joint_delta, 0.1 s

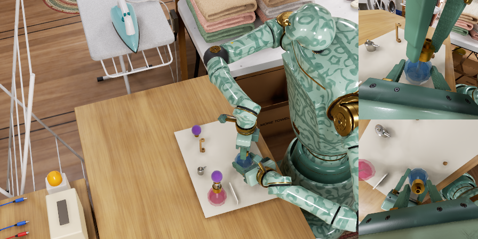R joints 103 -5 -86 92 126 -115 -15, 416 104 96, 0 0 -100, -50 -86 0, 42. L joints 25 59 -37 128 -95 39 -58, 416 104 37, 24 -89 -38, -97 -26 0, 65. Torso joints 198. Camera 847 1086 1479, -14 -65 -75, -96 28 -6

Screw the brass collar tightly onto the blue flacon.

R454494540499494430277500 L499498499497502499495490 T501
